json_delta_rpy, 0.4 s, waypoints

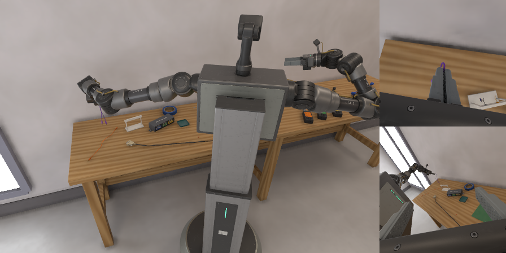R 354 -225 560, 15 97 -19, 97 -19 -18, 110. L 326 884 208, 58 26 -77, 41 -91 0, 2. Base. Camera -942 35 1007, 81 15 -57, 19 -98 0

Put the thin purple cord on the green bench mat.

{"right": {"position": {"x": 0.1, "y": -0.1, "z": 0.0}}, "left": {"position": {"x": 26.5, "y": 3.1, "z": 29.6}, "rotation": {"roll": 0.7, "pitch": -1.5, "yaw": -0.9}, "grip": 0.00}}
